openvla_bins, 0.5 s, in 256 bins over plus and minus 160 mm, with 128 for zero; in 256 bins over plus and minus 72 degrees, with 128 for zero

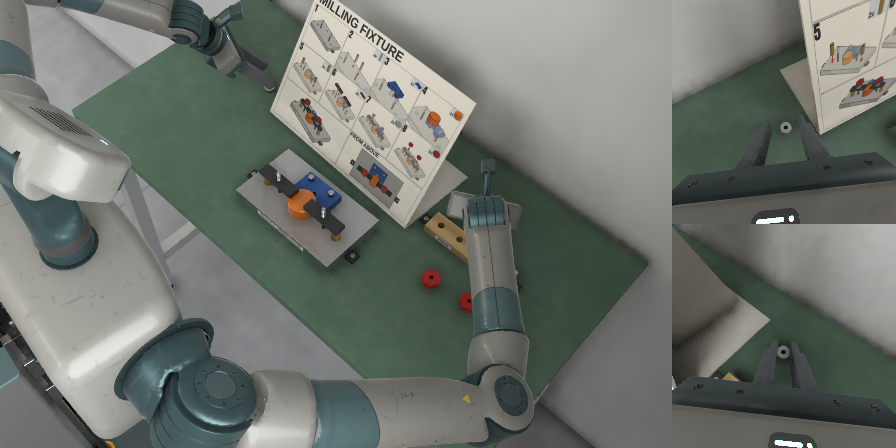R 296 -45 1530, 16 -13 98, 97 22 -12, 22. L -158 -334 1671, 54 24 80, 40 77 -50, 46. Camera 2124, 2 -54 -84

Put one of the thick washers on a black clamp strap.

128 128 128 128 128 128 1 128 128 127 128 128 128 92
